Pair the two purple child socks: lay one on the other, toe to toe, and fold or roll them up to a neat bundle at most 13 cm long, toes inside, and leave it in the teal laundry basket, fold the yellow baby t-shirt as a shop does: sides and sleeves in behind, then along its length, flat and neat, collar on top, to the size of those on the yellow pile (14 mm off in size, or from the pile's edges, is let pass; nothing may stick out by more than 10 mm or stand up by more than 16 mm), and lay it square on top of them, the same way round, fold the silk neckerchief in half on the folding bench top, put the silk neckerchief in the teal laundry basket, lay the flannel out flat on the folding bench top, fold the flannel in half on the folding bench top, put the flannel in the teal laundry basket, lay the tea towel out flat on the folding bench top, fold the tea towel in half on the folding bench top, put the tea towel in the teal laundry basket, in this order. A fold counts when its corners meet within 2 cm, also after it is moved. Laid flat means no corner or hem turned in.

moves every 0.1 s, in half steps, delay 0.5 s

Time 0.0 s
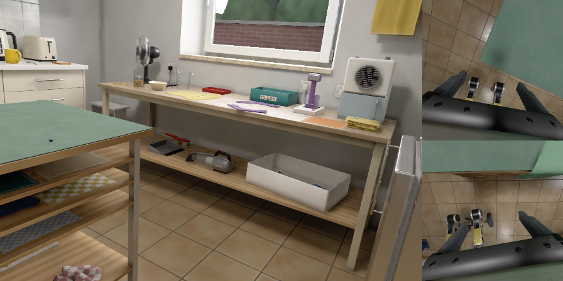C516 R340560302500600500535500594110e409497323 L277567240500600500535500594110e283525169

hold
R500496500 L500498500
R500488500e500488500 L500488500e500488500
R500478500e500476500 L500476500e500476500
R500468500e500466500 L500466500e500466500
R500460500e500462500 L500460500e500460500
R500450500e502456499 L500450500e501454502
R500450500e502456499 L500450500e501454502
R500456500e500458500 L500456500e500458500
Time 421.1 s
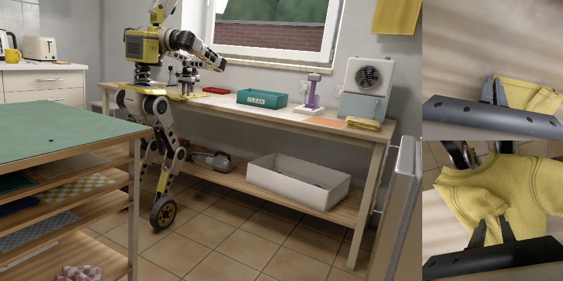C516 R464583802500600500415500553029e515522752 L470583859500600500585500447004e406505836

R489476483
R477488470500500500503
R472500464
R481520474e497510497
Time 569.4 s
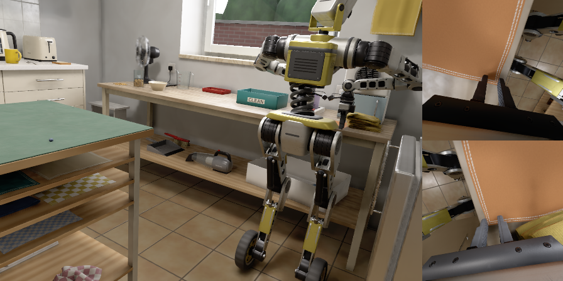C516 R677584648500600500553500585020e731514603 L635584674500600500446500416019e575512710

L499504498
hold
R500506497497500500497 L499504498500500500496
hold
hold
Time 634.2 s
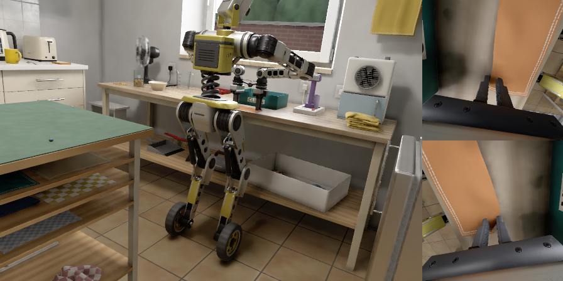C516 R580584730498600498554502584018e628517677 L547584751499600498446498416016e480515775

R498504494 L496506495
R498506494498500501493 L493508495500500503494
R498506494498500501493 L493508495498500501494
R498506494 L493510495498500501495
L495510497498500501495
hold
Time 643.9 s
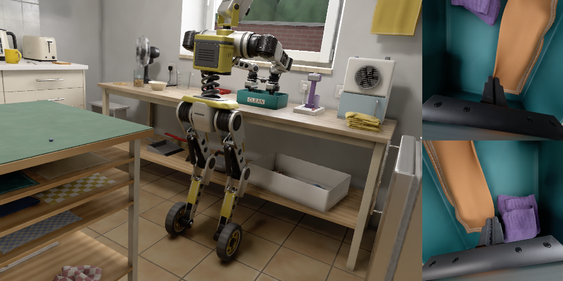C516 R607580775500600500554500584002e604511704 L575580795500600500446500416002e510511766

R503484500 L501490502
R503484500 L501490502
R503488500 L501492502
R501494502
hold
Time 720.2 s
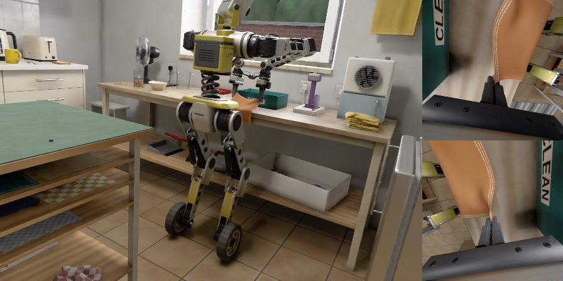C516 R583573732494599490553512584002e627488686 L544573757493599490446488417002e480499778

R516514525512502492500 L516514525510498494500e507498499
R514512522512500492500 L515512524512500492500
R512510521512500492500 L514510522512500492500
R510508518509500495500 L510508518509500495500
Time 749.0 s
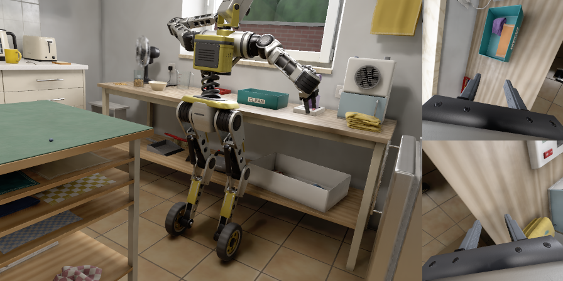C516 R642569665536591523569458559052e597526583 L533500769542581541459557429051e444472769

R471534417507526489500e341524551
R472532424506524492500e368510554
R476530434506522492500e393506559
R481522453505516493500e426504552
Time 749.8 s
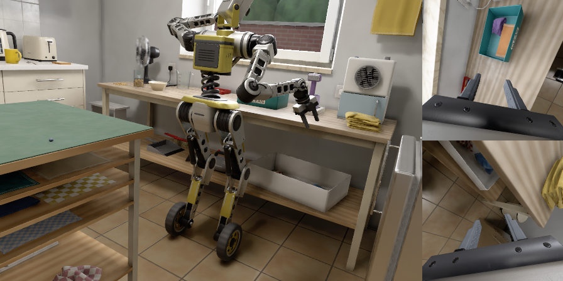C516 R632581629554583513579445526052e536540594 L533500769542581541459557429051e444472769

hold
hold
R500500500 B497500506
B491500518
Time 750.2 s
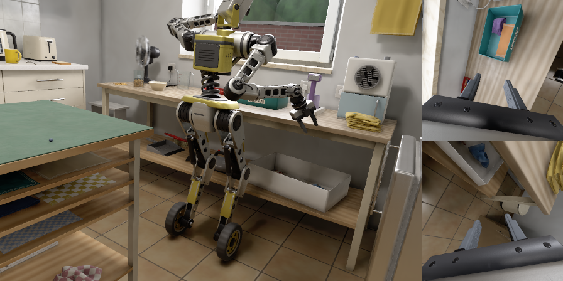C516 R631583624557582511579442521052e530540599 L533500769542581541459557429051e444472769

L497500500 B484500533
B477499546
R498500501 B472498556
B467498564
R501500502 L499498498 B465498571
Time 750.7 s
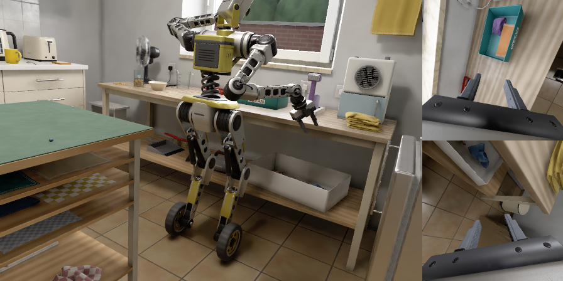C516 R631583625556582512579443522052e531540598 L532500768541581541460557428051e441472766

B463498574
R500500500500498500500 B463497574
B464497572
R500500500500500500500 B467498567
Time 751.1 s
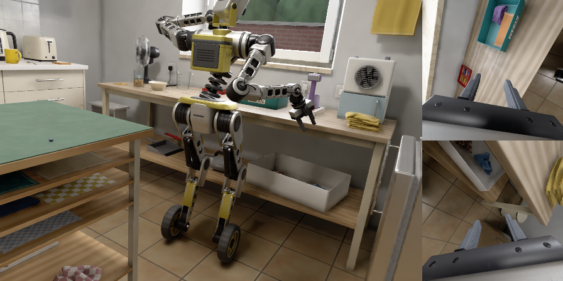C516 R630583634554582520575443533052e535540591 L511500761535581547471557423051e419472743

L501502502500498500500 B471499559
R500500500 B476499548
B482499536
B489499523
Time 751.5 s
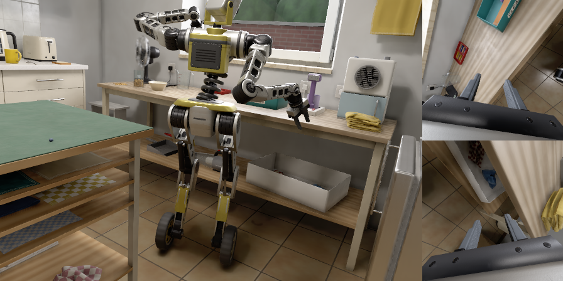C516 R626583646548582532565442549052e543540584 L482500744524581553488557419051e396472706

R500500500 L501500502 B496500510
R502500499 L503500503500502500500
hold
hold
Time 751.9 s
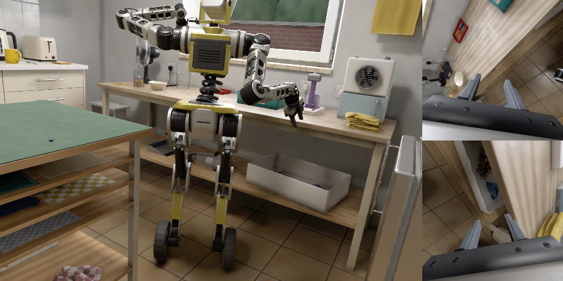C516 R621583654542582539556442559052e550540580 L463500727514581557503557418051e386472678

hold
hold
R500502500 L500502500
R500506500e500506500 L500506500e500506500
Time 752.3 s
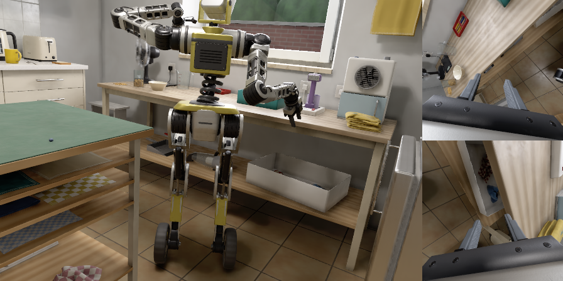C516 R621583656541582540555443561052e550540579 L460500724513581557505557418051e385472675

R500514500e500516500 L500514500e500514500
R500522500e500524500 L500522500e500522500
R500528500e500530500 L500528500e500530500
R500534500e500536500 L500536500e500536500
R500542500e500540500 L500542500e500542500
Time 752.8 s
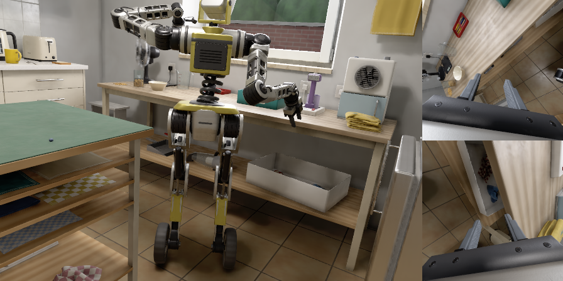C516 R621584655541582540555442561052e550540579 L460500724513581557505557418051e385473675

R500548500e498542501 L500548500e500544500
R500552500e498542501 L500550500e498546501
R500548500e498542501 L500548500e500544500
R500542500e500542500 L500542500e500542500
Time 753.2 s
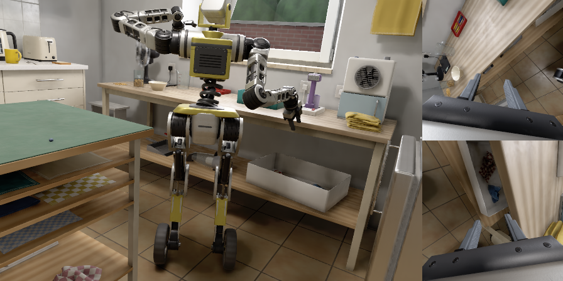C516 R621590655541582540555442561052e550547579 L460507724513581557505557418051e385479675

R500538500e500542500 L500540500e500540500
R500538500e500540500 L500540500e500540500
R500540500e500540500 L500540500e500540500
R500540500e500540500 L500540500e500540500
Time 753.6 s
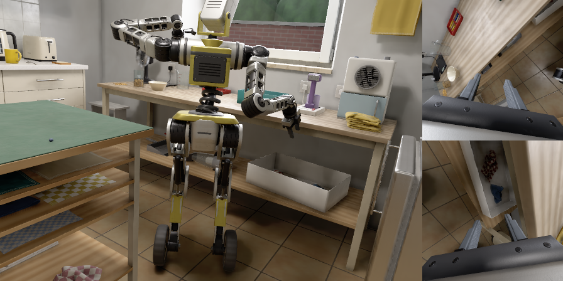C516 R621601656541582540555442561052e550556580 L460517724513581557505557418051e385489675

R500542500e500540500 L500540500e500540500
R500540500e500540500 L500540500e500540500
R500538500e500540500 L500540500e500540500
R500538500e502540499 L500538500e500540500
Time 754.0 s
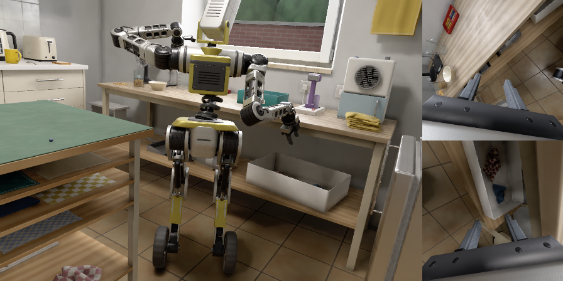C516 R621609656541582540555442561052e550565580 L460526724513581557505557418051e385498675

R500542500e500542500 L500542500e500542500
R500542500e500542500 L500542500e500542500
R500540500e500540500 L500540500e500540500
R500538500e502540499 L500538500e500540500
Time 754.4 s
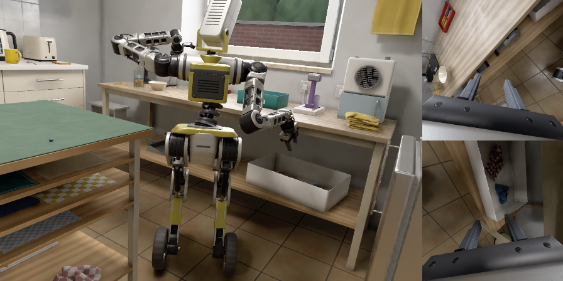C516 R621618656541582540555442561052e550573580 L460535724513581557505557418051e385506675

R500542500e500542500 L500542500e500542500
R500542500e500542500 L500542500e500542500
R500542500e500542500 L500542500e500542500
R500540500e500542500 L500540500e500542500
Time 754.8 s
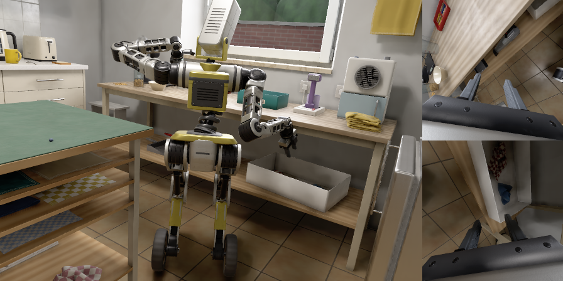C516 R621627656541582540555442561052e550582580 L460544724513581557505557418051e385515675

R500542500e500542500 L500542500e500542500
R500544500e500542500 L500544500e500542500
R500540500e500542500 L500540500e500542500
R500538500e500540500 L500538500e500540500
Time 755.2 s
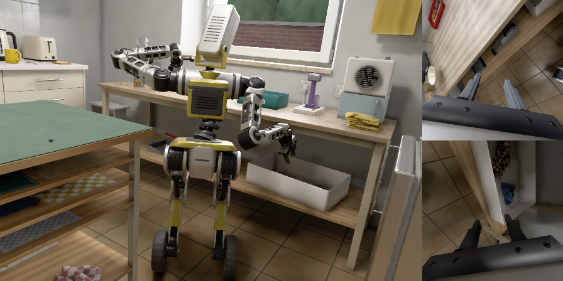C516 R621636656541582540555442561052e550591580 L460553724513581557505557418051e385524675

R500540500e500540500 L500540500e500540500
R500544500e500540500 L500544500e500542500
R500540500e500540500 L500540500e500540500
R500538500e500540500 L500538500e500538500
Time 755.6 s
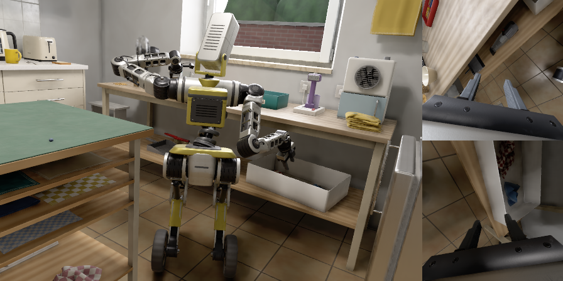C516 R621645656541582540555442561052e550601580 L460562724513581557505557418051e385534675

R500538500e500540500 L500538500e500538500
R500540500e500540500 L500540500e500540500
R500540500e500540500 L500540500e500540500
R500538500e502540499 L500538500e500540500
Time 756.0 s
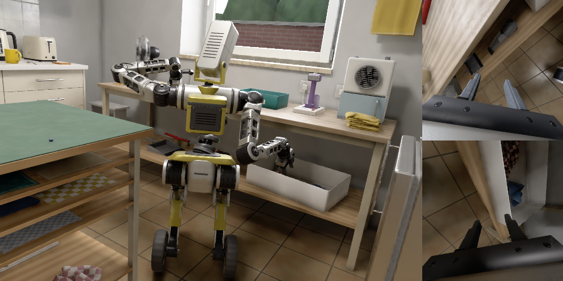C516 R621654656541582540555442561052e550609580 L460571724513581557505557418051e385542675

R500534500e502540499 L500534500e500538500
R500528500e503538497 L500528500e502534499
R500522500e502526499 L500520500e500526500
R500514500e502514499 L500514500e500516500
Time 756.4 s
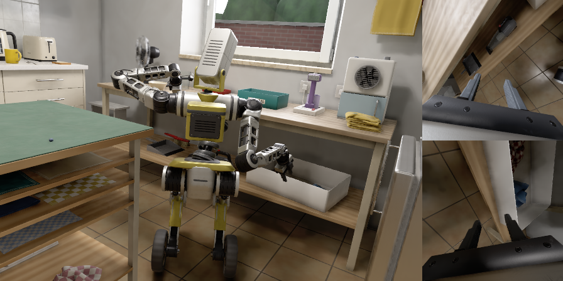C516 R621663656541582540555442561052e550618580 L460579724513581557505557418051e385551675

Re500506500
hold
hold
hold
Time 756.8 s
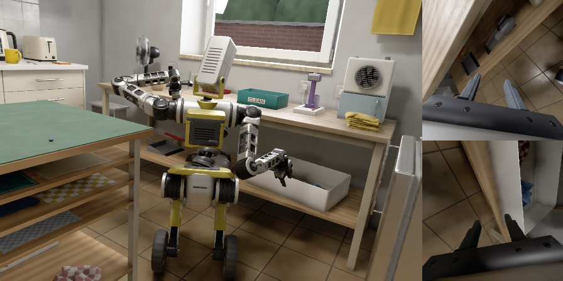C516 R621669656541582540555442561052e550626579 L460585724513581557505557418051e385558675

R506496510505500496500
R514488522510500494500
R521482534513498491500
R528480542515498490500
R531480549515498490500
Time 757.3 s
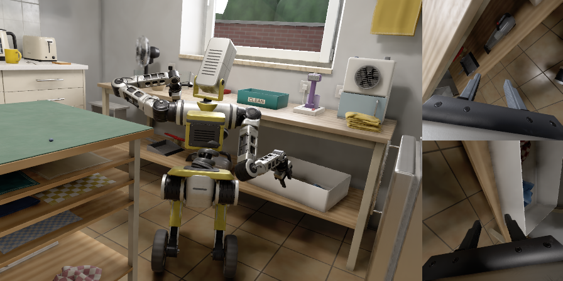C516 R621669656541582540555442561052e550626579 L460586724513581557505557418051e385559675

R532480554515498490500e532524523
R534484555513500491500e542522522
R536490558512500492500e547524528
R540498566509500495500
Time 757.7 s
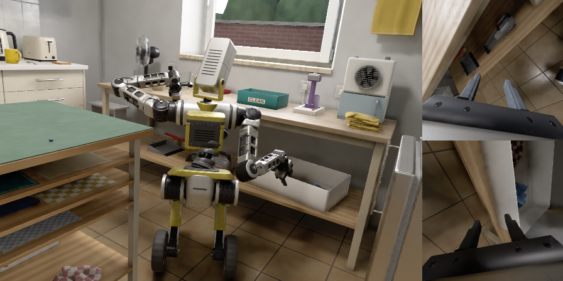C516 R624666661545576547551435557052e553629582 L460586724513581557505557418051e385559675

R545502572
R549504576503500497500
R549504576
R539504564502500499500
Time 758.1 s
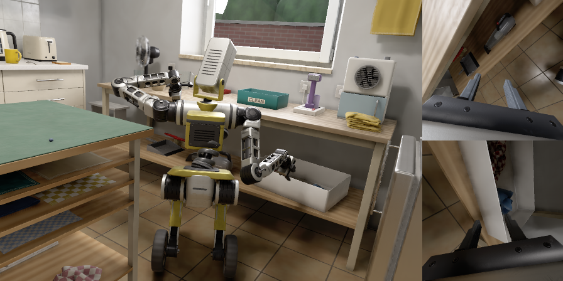C516 R631663673549568555546426550052e562634587 L460586724513581557505557418051e385559675

R526502543502500499500e526514543
R512502521e508508522
Re501502507
hold
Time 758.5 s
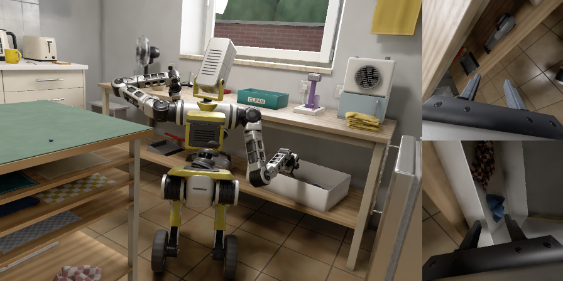C516 R643663690551564557544423547052e575642601 L460586724513581557505557418051e385559675

hold
R500500500
hold
R505504506
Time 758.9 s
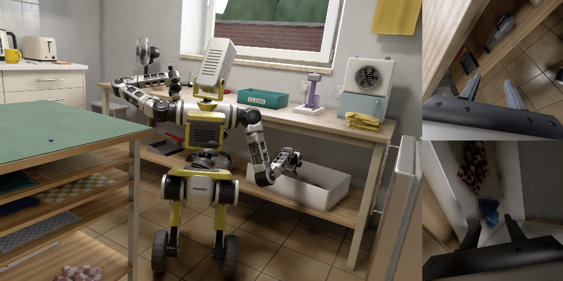C516 R647664696551564558544423546052e579643606 L460586724513581557505557418051e385559675

R513508518498500501500
R520512533498502504500
R526516543498504507500
R529522546496506508500
R528524545495506510500
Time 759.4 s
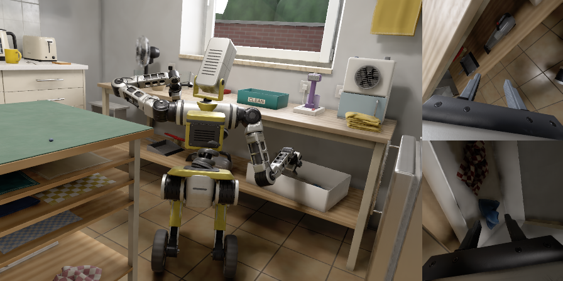C516 R647664697551564558544423546052e579644607 L460586724513581557505557418051e385559675

R524526540495508512500
R521528534493510514500
R516532531493512516500
R512536529493514522500
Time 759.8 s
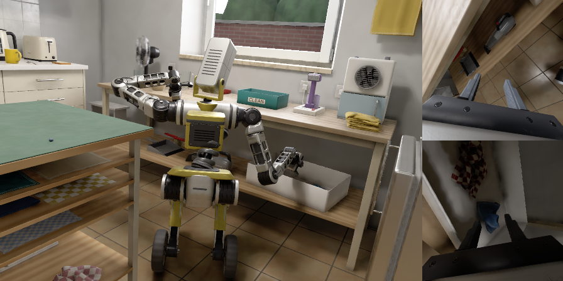C516 R652667705550567555548426547052e585645617 L460586724513581557505557418051e385559675

R508538528489516525500e514496566
R506538526488516526500
R502534521490516522500
R502524514491512518500
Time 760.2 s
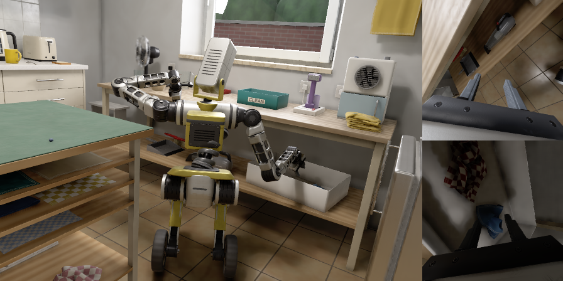C516 R657674713546574549559434546052e590645629 L460586724513581557505557418051e385559675

R502514509493508511500
R501506504
hold
hold
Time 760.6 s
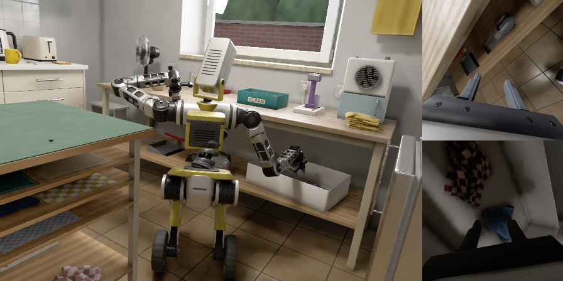C516 R658682719536586536576451542052e594643642 L460586724513581557505557418051e385559675

hold
R500504500 L500506500
R500518500e497520500 L500518500e500518500
R500534500e497538500 L500534500e500536500
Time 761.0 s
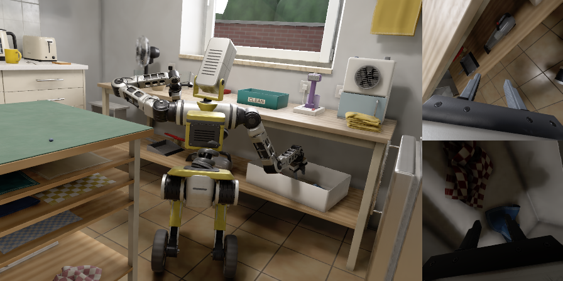C516 R659684720534588534579454541052e595642646 L460586724513581557505557418051e385559675

R500544500e500546500 L500542500e500544500
R500538500e502540499 L500538500e500540500
R500528500e502530499 L500528500e500528500
hold
hold
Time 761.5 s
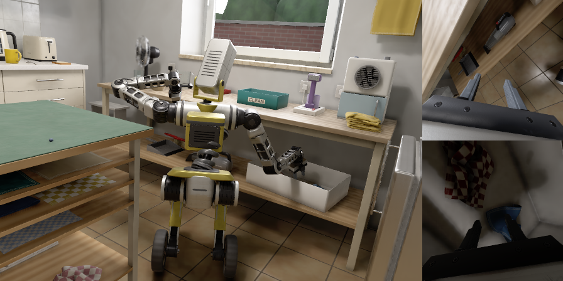C516 R658688720534588534579454541052e595646646 L460590724513581557505557418051e385563675

hold
hold
hold
R503504500501506507497
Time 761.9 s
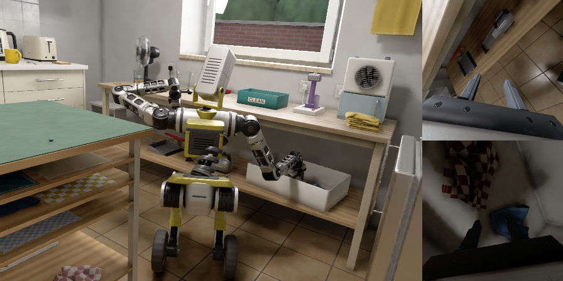C516 R659694720534588534579454541052e595652646 L460596724513581557505557418051e385569675

R507510502500514513496
R513512502500522518500
R513514502500526521500
R514514504500526521500
R515516503497526521496
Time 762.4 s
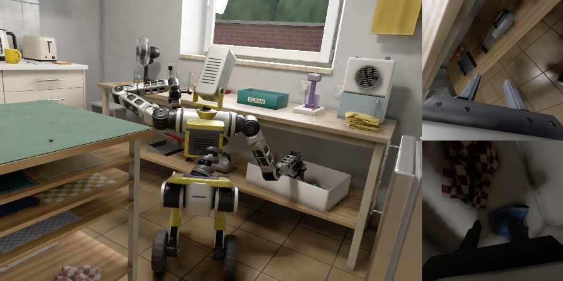C516 R659694720533588534579454541052e595652646 L460596724513581557505557418051e385569675

R515516503496528520500
R514516504496528520500
R514514504497526518500
R513514502496526517500
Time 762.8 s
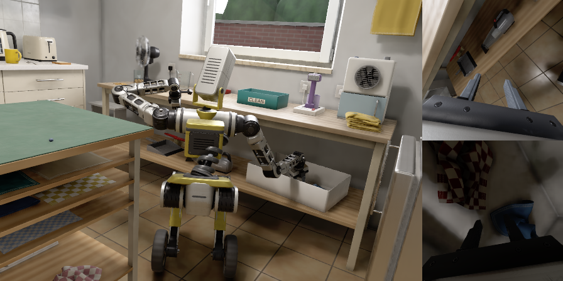C516 R661697720526592529590466527048e597649654 L460596724513581557505557418051e385569675

R510510502495520512500
R507506502496512508500
R503504500500506503500
hold
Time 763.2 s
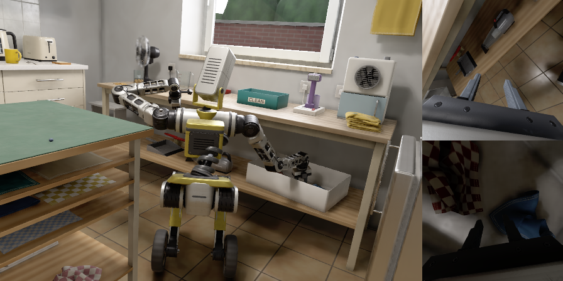C516 R664700721516596522598481508044e602642662 L460596724513581557505557418051e385569675

R500500500500500500500
hold
hold
R501506502
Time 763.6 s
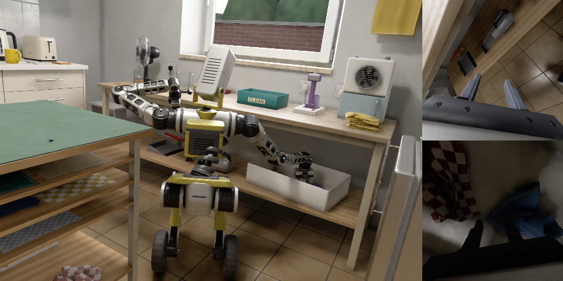C516 R666702722511598518599490495044e605637667 L460596724513581557505557418051e385569675

R503514503
R501518504502500499500
R501518504
R501520504502500499500
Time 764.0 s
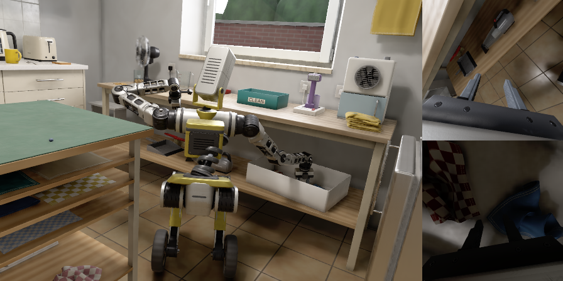C516 R666702722511598518599490495044e605637667 L460596724513581557505557418051e385569675

R501516504
R500512503
R501510502
hold
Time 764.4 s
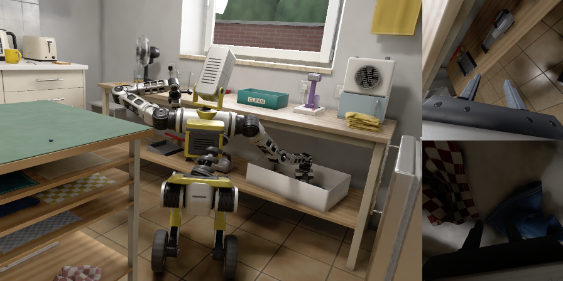C516 R666705722511598519599489495044e605635669 L460596724513581557505557418051e385569675

R500504500
hold
hold
hold
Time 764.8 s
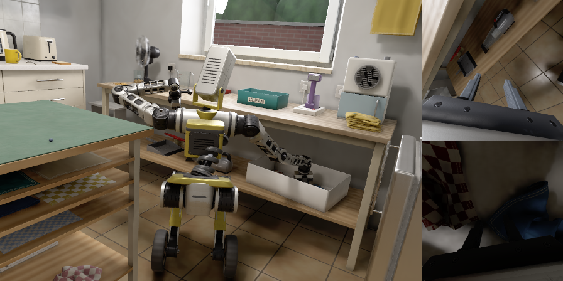C516 R667708723512597519599489495044e606633670 L460596724513581557505557418051e385569675

hold
hold
R502502499
hold
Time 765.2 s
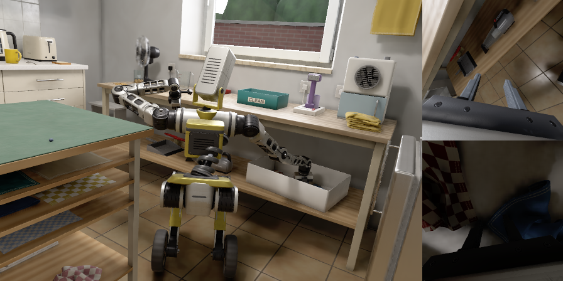C516 R667709723512597519599489495044e606633671 L460596724513581557505557418051e385569675

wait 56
R500502500
R500504500
R500506500
R500508500500500500497
hold
hold
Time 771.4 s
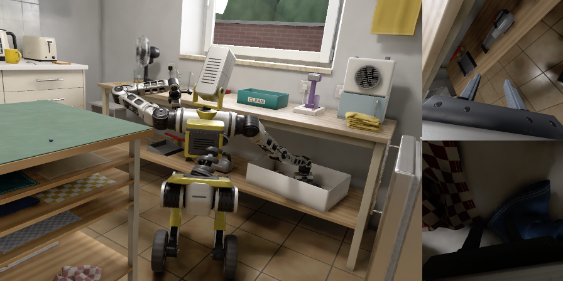C516 R667709723512597519599489495044e606632671 L460596724513581557505557418051e385569675

hold
hold
hold
hold
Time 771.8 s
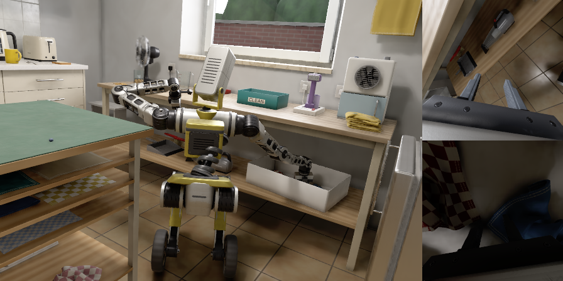C516 R667709723511597519599489495041e607631671 L460596724513581557505557418051e385569675

R499506498
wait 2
R499506498500500500497
hold
R499504498499500498497
hold
R499504498500500500497
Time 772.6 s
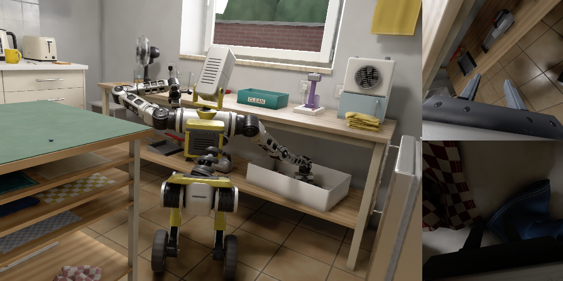C516 R667709723511597519599489495041e607631671 L460596724513581557505557418051e385569675

R499504498500500500500
R500504500500500500497
hold
R500504500499500498497
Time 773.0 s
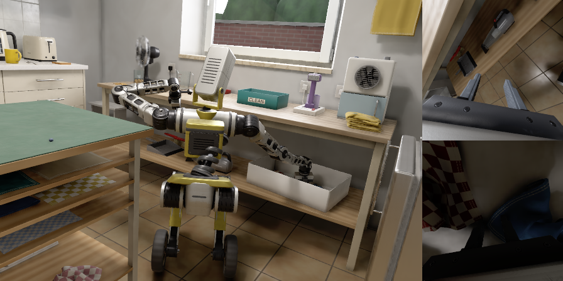C516 R667709723512597519599489495036e607632671 L460596724513581557505557418051e385569675

hold
R499504498500500500497
hold
R497504500500500500497
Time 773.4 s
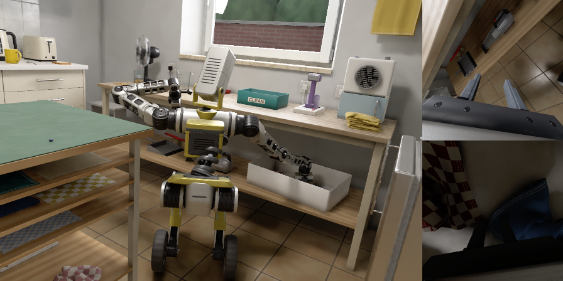C516 R667709723511597520599490494031e607631671 L460596724513581557505557418051e385569675

hold
R497504500500500500497
hold
R497504500500500503497
